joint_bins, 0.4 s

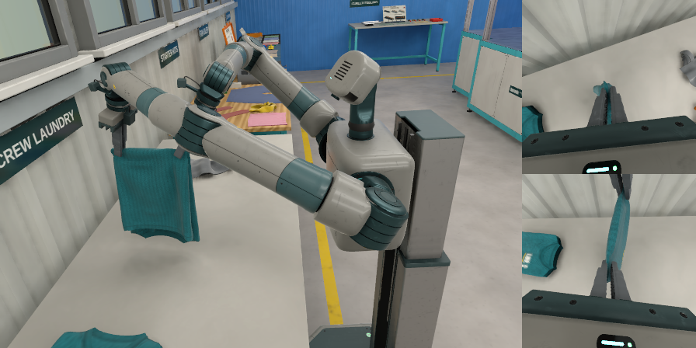R joints 133 34 -100 121 94 -81 97, 567 -119 1198, 55 2 -83, -14 -98 -12, 8. L joints 116 -13 -100 31 114 -82 31, 768 -163 1197, 29 -23 -93, -27 -95 15, 8. Torso joints 657. Base. Camera 282 899 1632, 4 -89 -46, -100 -1 -6

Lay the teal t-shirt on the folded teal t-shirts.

128 129 128 129 128 128 128 9 128 127 128 127 128 128 128 9 128 144 225 133
